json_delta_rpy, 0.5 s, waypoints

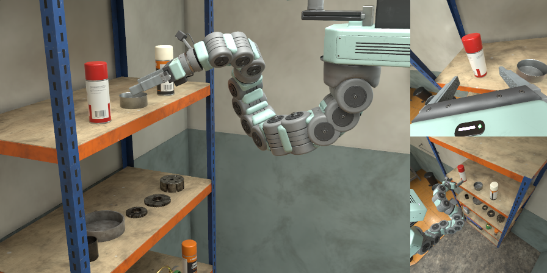R 673 218 1479, 85 33 -41, 36 -93 0, 110. Base. Camera -90 1405 1762, 40 -86 -30, -91 -42 -2

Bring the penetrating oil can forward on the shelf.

{"done": true}
